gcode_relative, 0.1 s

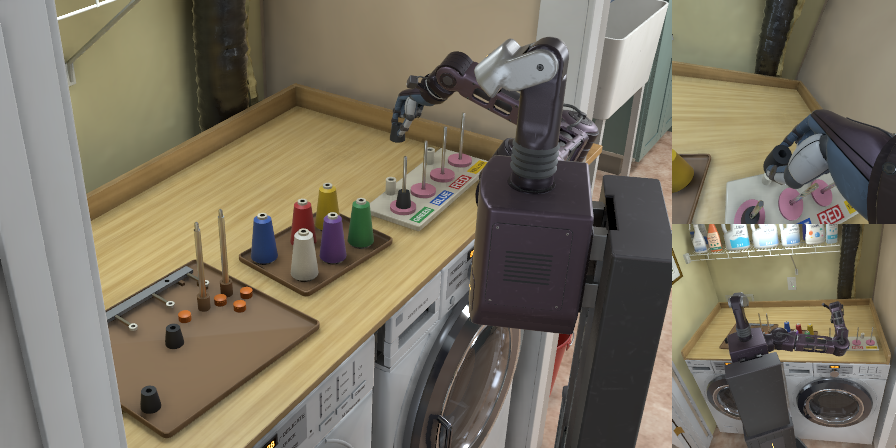R 316 -590 197, 34 17 -93, 49 -87 1, 14, tips 13 20 104, 12 55 105, 6 38 52, -9 36 47, -18 35 43. Base. Camera 107 1213 1054, 16 -84 -52, -98 -19 0

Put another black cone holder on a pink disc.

G91 G1 X-15.9 Y-11.5 Z-2.8 A-0.3 B-0.3 C-1.7 S0.0
M100 (ring) 0.1 -0.1 1.3
M100 (little) 0.0 0.0 1.0
